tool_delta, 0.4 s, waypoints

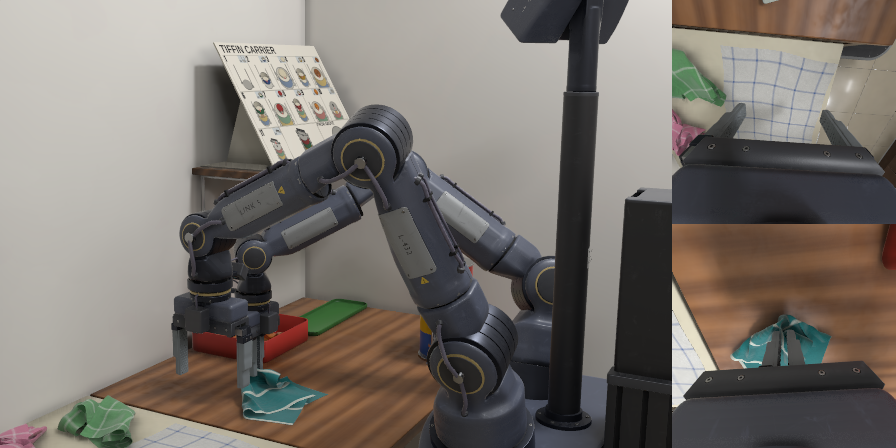R -152 572 1564, 0 100 0, 48 0 88, 9. L -191 478 1287, 0 100 0, 87 0 -48, 108. Base. Camera 625, 0 18 98, 100 -1 0

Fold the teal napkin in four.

R508499515500500500496 B500500500
